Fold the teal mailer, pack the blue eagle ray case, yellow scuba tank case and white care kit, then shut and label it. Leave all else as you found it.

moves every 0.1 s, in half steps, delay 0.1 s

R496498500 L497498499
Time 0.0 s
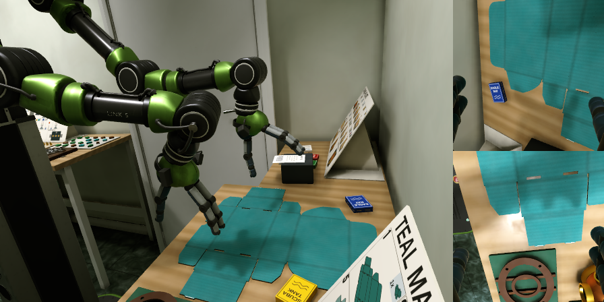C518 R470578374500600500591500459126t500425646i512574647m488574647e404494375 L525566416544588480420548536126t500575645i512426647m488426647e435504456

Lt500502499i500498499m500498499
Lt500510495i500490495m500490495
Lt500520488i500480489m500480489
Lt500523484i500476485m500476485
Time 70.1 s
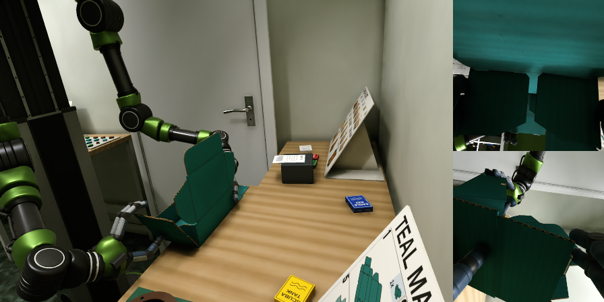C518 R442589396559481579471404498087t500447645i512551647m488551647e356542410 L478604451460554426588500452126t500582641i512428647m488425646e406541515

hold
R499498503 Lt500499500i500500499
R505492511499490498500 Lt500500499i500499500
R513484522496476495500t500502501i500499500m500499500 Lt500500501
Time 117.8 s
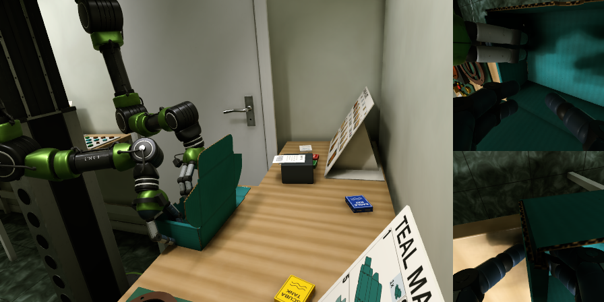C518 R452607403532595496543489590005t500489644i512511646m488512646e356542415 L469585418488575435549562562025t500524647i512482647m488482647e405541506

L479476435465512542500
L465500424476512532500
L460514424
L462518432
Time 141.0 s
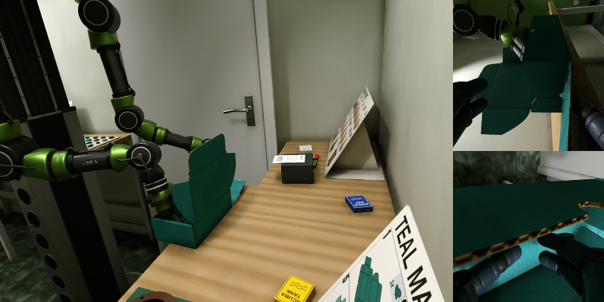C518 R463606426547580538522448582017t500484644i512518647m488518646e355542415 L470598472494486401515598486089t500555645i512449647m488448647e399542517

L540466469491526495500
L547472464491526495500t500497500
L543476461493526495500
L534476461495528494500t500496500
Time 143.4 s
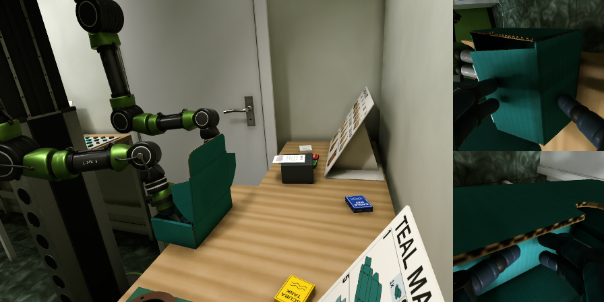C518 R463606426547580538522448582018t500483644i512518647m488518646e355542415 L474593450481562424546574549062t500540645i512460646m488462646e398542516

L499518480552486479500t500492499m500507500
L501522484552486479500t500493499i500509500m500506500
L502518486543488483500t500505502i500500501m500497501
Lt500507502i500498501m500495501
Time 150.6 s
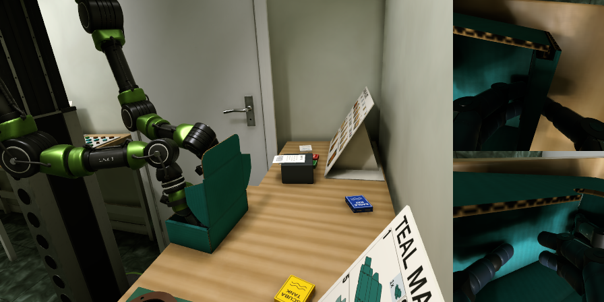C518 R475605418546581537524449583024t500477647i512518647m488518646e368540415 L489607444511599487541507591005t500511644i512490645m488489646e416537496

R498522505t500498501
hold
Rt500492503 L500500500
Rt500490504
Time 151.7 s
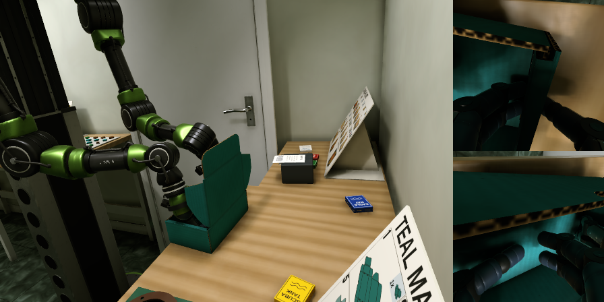C518 R476607418546581537523449583014t500487643i512518647m488518646e369540415 L489607444511599487541507591005t500511644i512490645m488489646e416537496

Rt500479506
R496520506t500478506 Lt500492497i500503499m500509497
R496522506t500477506 Lt500494498i500501499m500507497
R496524506t500476506 Lt500496499i500500499m500505498
Rt500474506 L500498500t500499500i500501500m500502500
Rt500473507 Lt500500499i500499500m500499500
Rt500472507 L500498500t500502499i500498500m500498499
Rt500470507 L500498500t500503499i500497500m500497499
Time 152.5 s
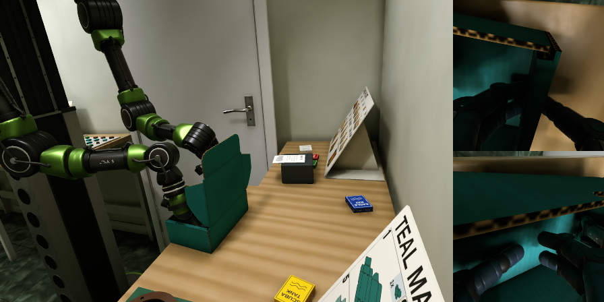C518 R476607418546581537523449583014t500487643i512518647m488518646e369540415 L489607444511598487541507591008t500513644i512489645m488488646e416537496

Rt500470506 Lt500504500i500496500m500496500
Rt500469506 L503494501500502500500t500505501i500494501m500495501
R495524504 L503474501496512502500t500509501i500489501m500491501
Rt500468505 L503446501491522504500t500505501i500493501m500494501
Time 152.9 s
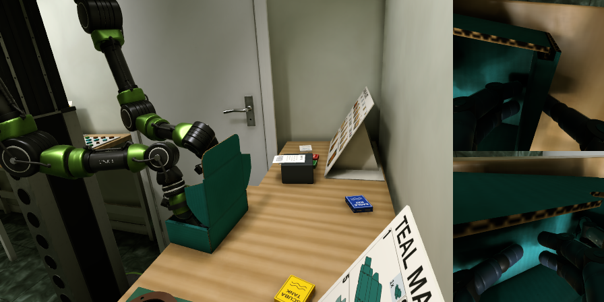C518 R476606418546580537523449583015t500486644i512518647m488518646e369540415 L489605444511598486543508590021t500520645i512482646m488482646e415537496

Rt500467505 L503422501480524510500t500509501i500490501m500491501
Rt500467505 L505412506469518515500t500504501i500495500m500495500
Rt500467505 L518412518459514520500t500509500i500491500m500491500
Rt500467505 L535416530447514524500t500503500i500497500m500497500
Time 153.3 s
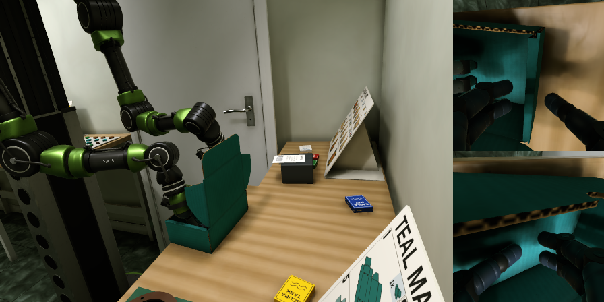C518 R476606419546580537523448583017t500484644i512518647m488518646e369540415 L489593444503596473552521583035t500527646i512474647m488474647e414538500

R495524503 L550422542438518524500t500509500i500492500m500492500
Rt500466504 L560426549430522521500t500504500i500496500m500496500
L568430547427522520500t500509500i500491500m500491500
Rt500466504 L571436541427522518500t500503500i500496500m500496500
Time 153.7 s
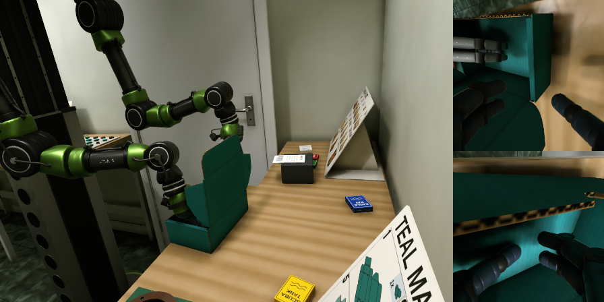C518 R476606419546580537523448583018t500483644i512518647m488518646e369540415 L497579450486580441555556563050t500534645i512467647m488467647e417539506

R496526500 L578450522425520519500t500509500i500491500m500491500
L579466501426518521500t500503500i500496500m500496500
L570484470428514522500t500509500i500491500m500491500
L552498448437510522500t500506500
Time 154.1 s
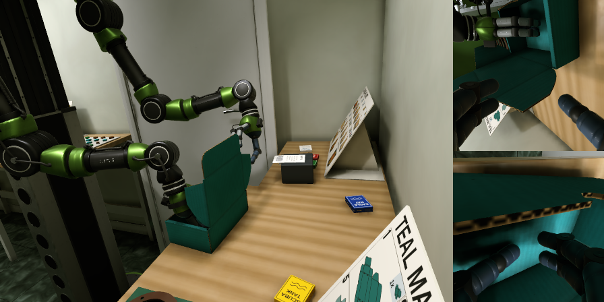C518 R476606419546580537523449583019t500482645i512518647m488518646e369540415 L509570453469545416551582525064t500541646i512460647m488460647e430535510

R495524498 L530504452457506517500
hold
hold
L497502495
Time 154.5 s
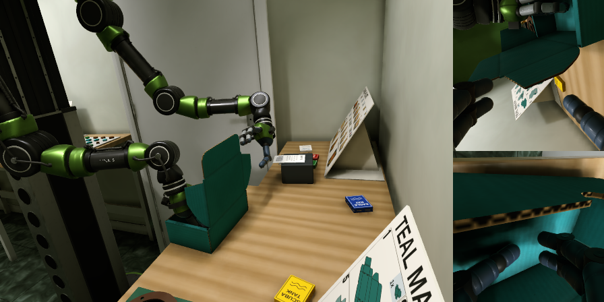C518 R476606419546581537523449583019t500482645i512518647m488518646e369540415 L514569447463520409544590502076t500547646i512454647m488454647e443528509

hold
hold
hold
L500502496
hold
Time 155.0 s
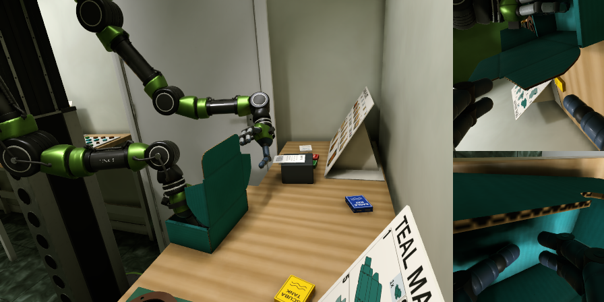C518 R476606419546580537523448583019t500482645i512518647m488518646e369540415 L514569446463520409544590502076t500547646i512454647m488454647e443529509

L500502496
hold
hold
Rt500468504 L482502478
L465500461
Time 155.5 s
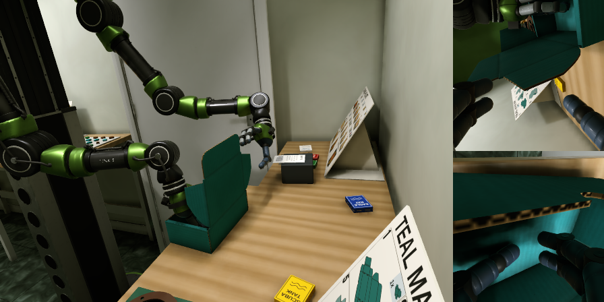C518 R476606419546580537523448583019t500482645i512518647m488518646e369540415 L514570446463520409544590502076t500547646i512454647m488454647e443528509

L450500471
L450498498
L447500519
L446500522
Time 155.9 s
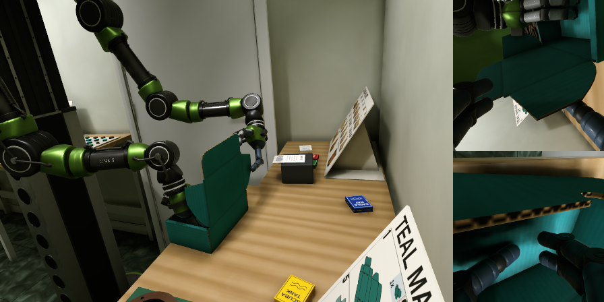C518 R476606419546580537523448582019t500482645i512518647m488518646e369540415 L505569443463521409544590503076t500547646i512454647m488454647e434533509

L444500512
L442500500
L439500481
L441498462
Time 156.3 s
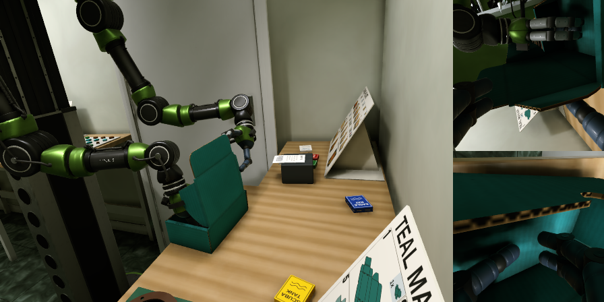C518 R476606419546581537523449583019t500482645i512518647m488518646e369540415 L497569445463521409545589503078t500549645i512454647m488454647e426536511

L451498441t500497500
L467498427t500496500
L488498421t500495500
Rt500469504 L505500420
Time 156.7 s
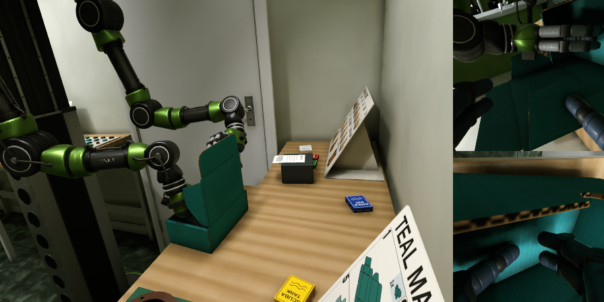C518 R476606419546580537523449583019t500482645i512518647m488518646e369540415 L489569437463521409545589503077t500548645i512454647m488454647e419539510

L522502431
L530504447
L523504469
Lt500500501
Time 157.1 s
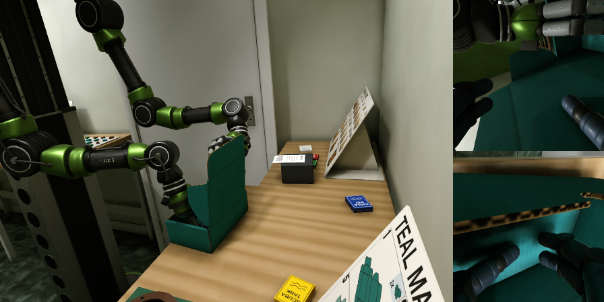C518 R476606419546580537523448583019t500482645i512518647m488518646e369540415 L492569426463521410544590502074t500545645i512454647m488454647e424537506

L505502493t500501501
Lt500502501
Lt500503500
hold
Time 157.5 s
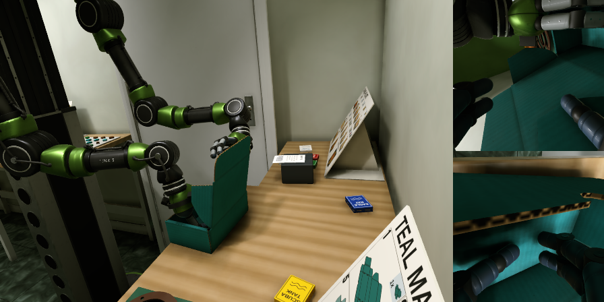C518 R476606419546580537523449583019t500482645i512518647m488518646e369540415 L493569425463521409544590502073t500544646i512454647m488454647e426536505

Lt500504500
L497502504
L485500534t500505500
Rt500470504 L474498569
L487500596t500504499
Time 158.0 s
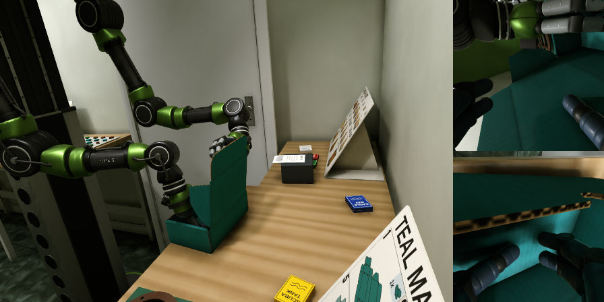C518 R476606419546580537523448583019t500482645i512518647m488518646e369540415 L492569428463521409544590502076t500547646i512454647m488454647e425536506

L508502598
L517504572t500501499
L513502536t500498500
hold
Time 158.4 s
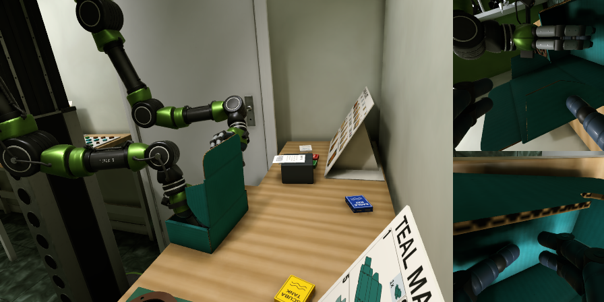C518 R476606419546580537523449583019t500482645i512518647m488518646e369540415 L492569443463520409544590502079t500550645i512454647m488454647e421538511

hold
hold
Lt500499500
hold
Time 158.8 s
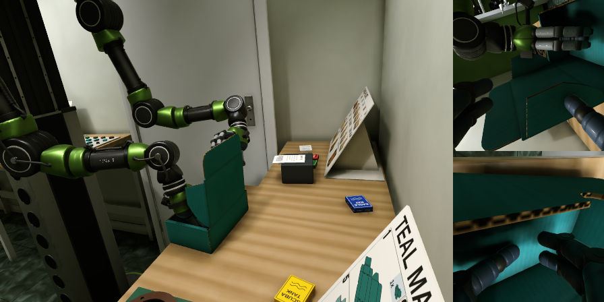C518 R476606419546580537523448583019t500482645i512518647m488518646e369540415 L492569443463520409544590502077t500548645i512454647m488454647e421538511

hold
R494504501 L499498538503500505500
R495484503 L499496574506496513500
R495466504 L510492571502478528500
R495450504t500477503 L525490537498458541500t500501500i500499500m500499500
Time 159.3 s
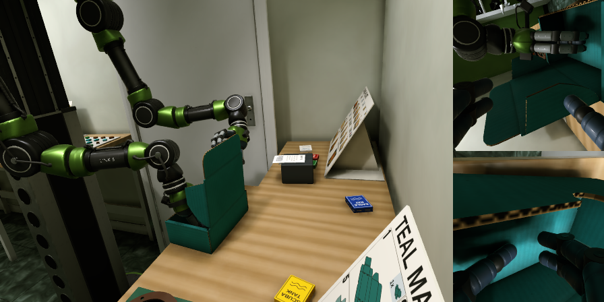C518 R476605419546581538523448582026t500476647i512518647m488518646e369540415 L492569449463521409542591504076t500547645i512454647m488454647e421538512

R491426504t500488501 L537486507493442550500
R490400507500498500500t500509500 L542486495493434555500
R491386513493494499500t500520498 L546486493493432555500
R494382521484488499500t500521497 L548486494492432557500i500499500m500499500
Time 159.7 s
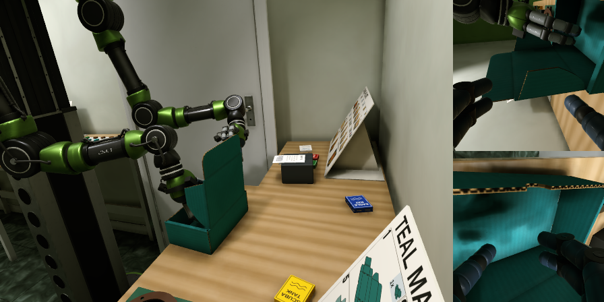C518 R475593420545581537524449582044t500457649i512518647m488518646e367541415 L499567453487512402514599510078t500548645i512454647m488454647e418539514

R498380519473480500500t500516497 L548486494492434555500
R500378509467476501500t500509498 L550486493492434555500
R501378493465474502500 L549484491492434555500
R500382478465474502500 L549484491491432558500t500501500i500499500m500499500
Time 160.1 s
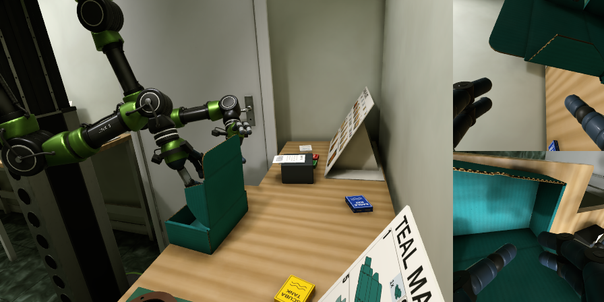C518 R475573423542585530515460590022t500479646i512518647m488518646e370540416 L508564451523509403478597504078t500548645i512453647m488453647e414540514

R501384462465476502500 L548484490490432556500
R503388452463476502500 L549484491490432556500t500501500i500499500
R508394443464474504500 L549484491490434556500
R514402433464474504500 L550482493490434556500t500502500i500498500m500498500
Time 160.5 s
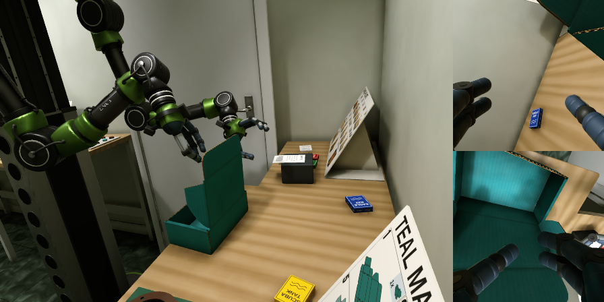C518 R475553417538591518501480598020t500481646i512518647m488518646e378538418 L518562450555518418449584484079t500549645i512452647m488452647e411540514

R525414423464474504500 L551482491490434556500
R536428414464474504500 L551482491489432554500t500501500
R547444406465476506500 L551482491489432554500
R553456403467476505500 L549480491489432554500t500501500i500499500
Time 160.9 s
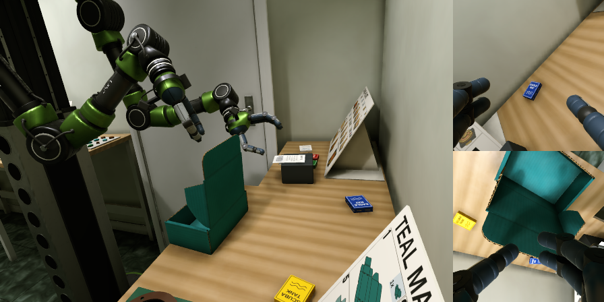C518 R479537404534594504485501599020t500481646i512518647m488518646e387535417 L528560449574535443436562456082t500550645i512451647m488451647e415540511

R558464400467476505500 L549480491489432554500
R556470406469476504500 L549480491487432555500i500499500m500499500
R539480434477484503500 L550480493487432555500
R519490466 L547480492487432555500
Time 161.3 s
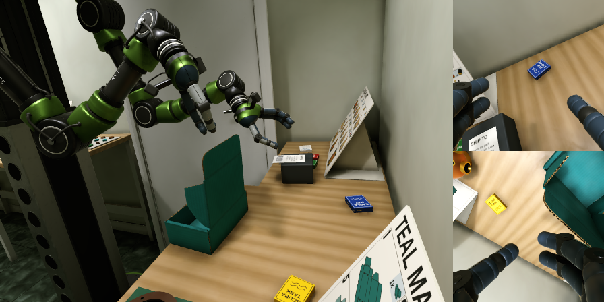C518 R489531387530595490471519594020t500481646i512518647m488518646e396530413 L537557448576557471443538427084t500551645i512450647m488451647e425537506

L548478494489432554500
L546478493488432553500t500501500i500499500m500499500
L546478493488432553500
L544480494489432550500t500501500
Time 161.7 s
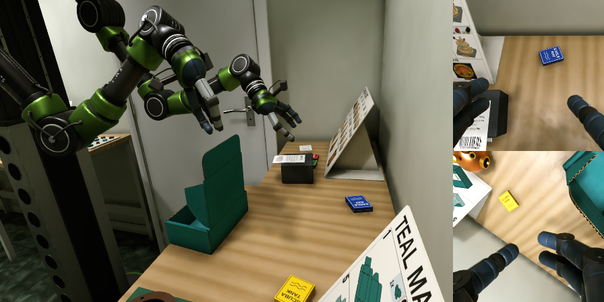C518 R492529383530594486467524592020t500481646i512518647m488518646e398530412 L546554448561579494468517407084t500551645i512450647m488450647e439529499

L538480497491440545500
L528484498493452535500
L515488499495470522500
hold
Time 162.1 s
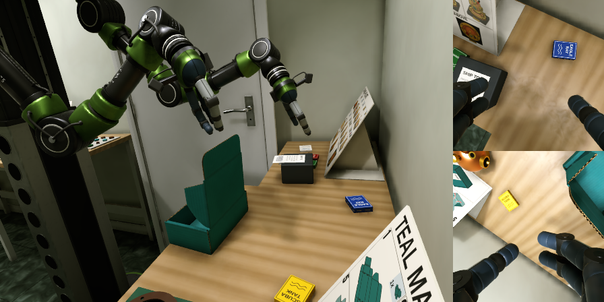C518 R492530383530594486468524592020t500481646i512518647m488518646e398530412 L553552447537593507501507400085t500552645i512449647m488450647e453518493

hold
hold
hold
hold
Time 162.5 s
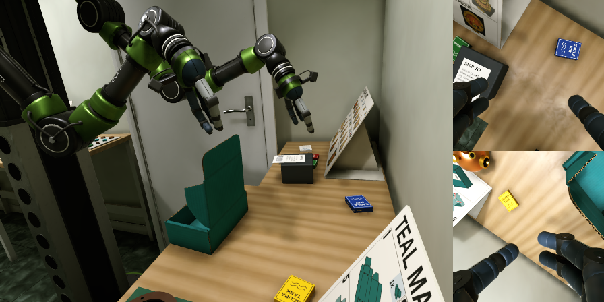C518 R492529383530594486468524592020t500481646i512518647m488518646e398530412 L553551447532594508507506400085t500552645i512449647m488450647e456516492

hold
R496498500 L496498502
R494496501 L495496504
hold
R494498501
hold
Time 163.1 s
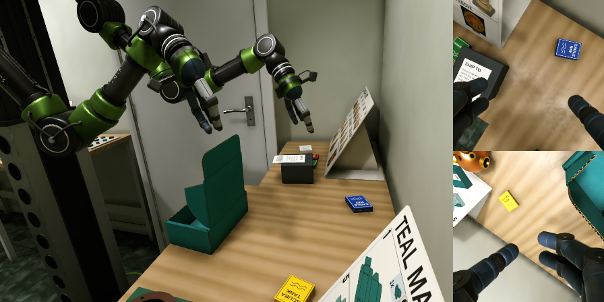C518 R491529383530594486468524592020t500481646i512518647m488518646e397530412 L553551448532594508507506400085t500552645i512449647m488450647e455516492

hold
hold
B501501499
B508504495
B519510488
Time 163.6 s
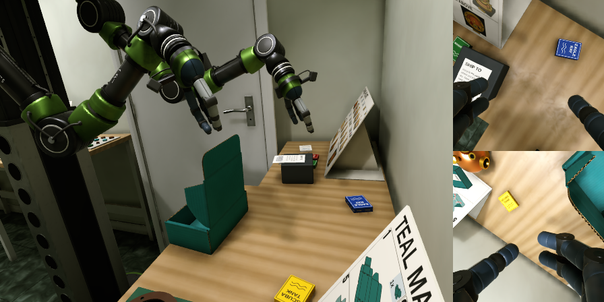C518 R491529383530594486468524592020t500481646i512518647m488518646e398530412 L553551447532594508506506400085t500552645i512449647m488450647e457516492

B530516481
B539521476
B543522473
B541521474
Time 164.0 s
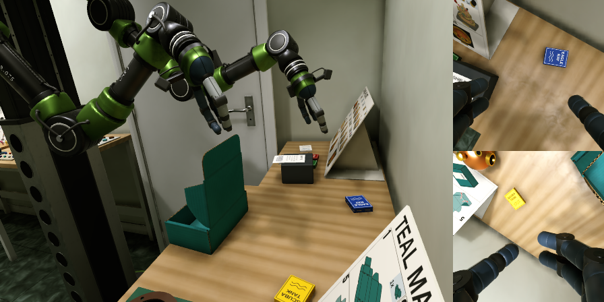C518 R498529377530594485472524593020t500481646i512518647m488518646e407530411 L563551439532594507502506400085t500552645i512449647m488450647e469516488

B534518478
B523513485
B510506493
hold
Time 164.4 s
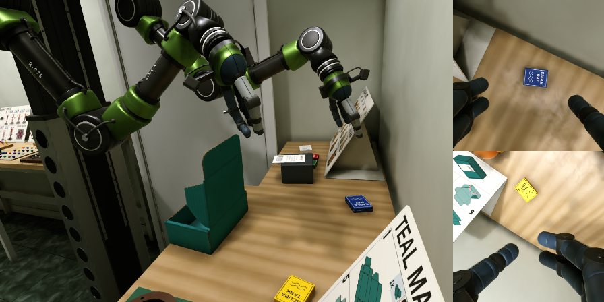C518 R511530369528594483478524595020t500481646i512518647m488518646e419530409 L580552426532595505495506400085t500552645i512449647m488450647e486517482

hold
hold
hold
hold
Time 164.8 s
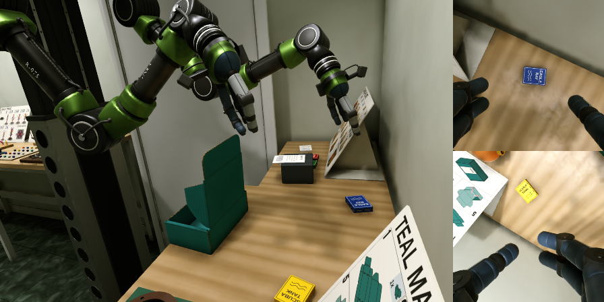C518 R508529369529594483479524595020t500481646i512518647m488518646e419530409 L577550426533594504495506400085t500552645i512449647m488450647e486516482

hold
hold
hold
R494496501
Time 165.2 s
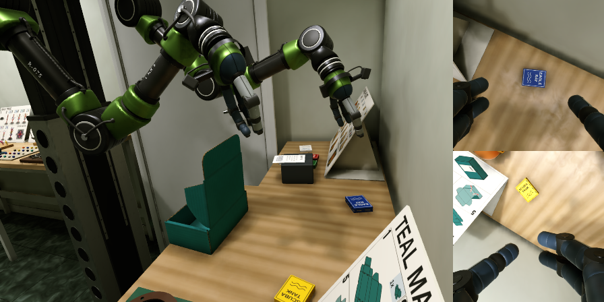C518 R510530369528594483478524595020t500481646i512518647m488518646e419530409 L579551426532594504495506400085t500552645i512449647m488450647e487516482

hold
hold
hold
R498502501 L498502501
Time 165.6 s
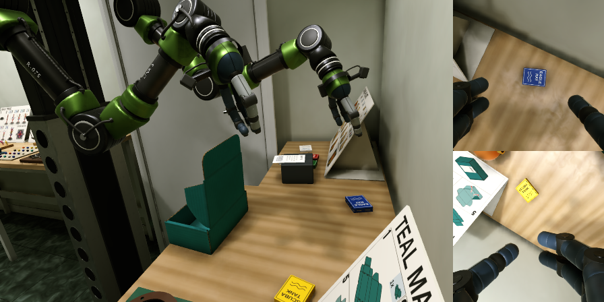C518 R509529369528594483478524595020t500481646i512518647m488518646e419530409 L578551426533594504495506400085t500552645i512449647m488450647e486516482

R496510502e502510499 L496508502e502508499
R496524502e502524499 L496522502e504524498
R496540500e504540498 L496540500e504538498
R497554499e500550500 L497554499e502548499
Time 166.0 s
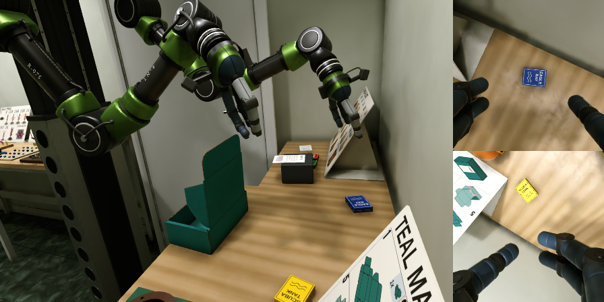C518 R509532369528594483478524595020t500481646i512518647m488518646e419533409 L578554426533594504495506400085t500552645i512449647m488450647e486520482

R497562499e497554499 L497564499e502550499
R498560501e497554499 L498560501e502550499
R498554501e500552500 L498554501e502550499
R498550501e504550498 L498548501e504548498
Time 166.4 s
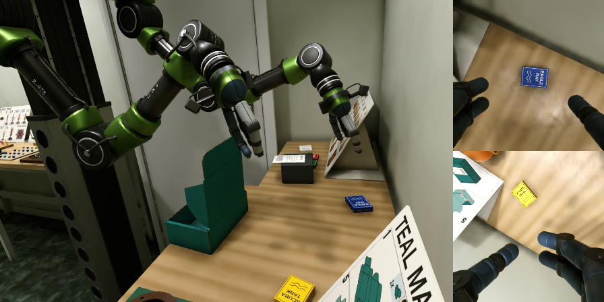C518 R509541369528594483478524595020t500481646i512518647m488518646e419541409 L578563426532595505495507400085t500552645i512449647m488450647e486527482

R498550501e504550498 L498548501e504548498
R498550501e504550498 L498548501e504548498
R497550499e502550499 L498550501e504548498
R497548499e504550498 L498548501e504548498
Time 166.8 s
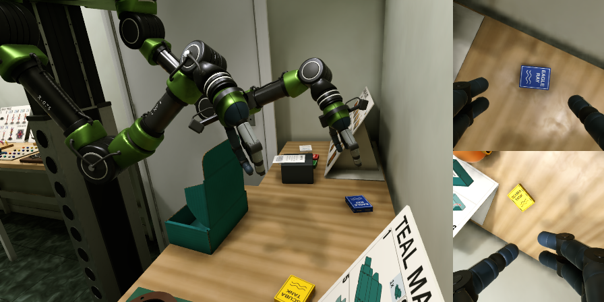C518 R509550369528594483478524595020t500481646i512518647m488518646e419549409 L578572426533594504495506400085t500552645i512449647m488450647e486535482

R496548500e504550498 L497548499e504548498
R496548502e504550498 L497548499e504550498
R498546501e504550498 L497544499e504550498
R498538501e508548498 L496536502e505548497
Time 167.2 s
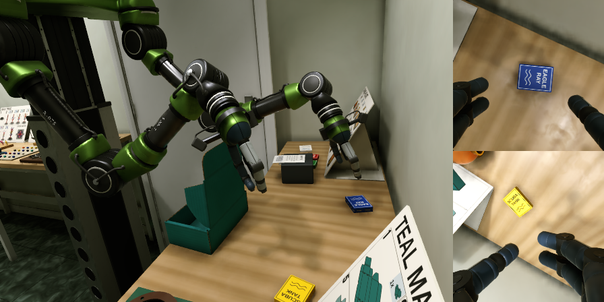C518 R509560369528594483478524595020t500481646i512518647m488518646e419561409 L578582426533594504495506400085t500552645i512449647m488450647e486547482

R498524501e508532498 L498522501e505532497
hold
hold
hold
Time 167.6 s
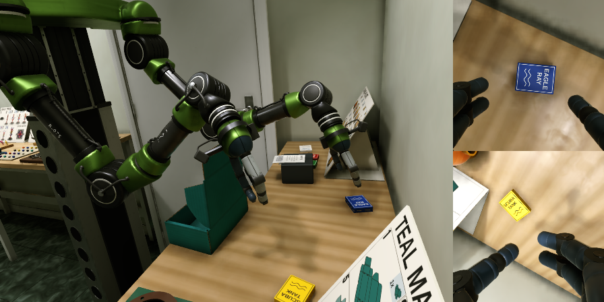C518 R509564369528594483478524595020t500481646i512518647m488518646e420565409 L578586426533594504495506400085t500552645i512449647m488450647e487551482

hold
hold
L499506498
L511532490
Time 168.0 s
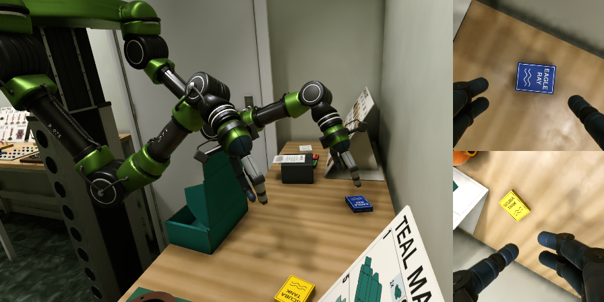C518 R509564369528594483478524595020t500481646i512518647m488518646e420565409 L578586426533594504495506400085t500552645i512449647m488450647e487551482

L522564482
L525580483
L520576490
L510550497497500499500
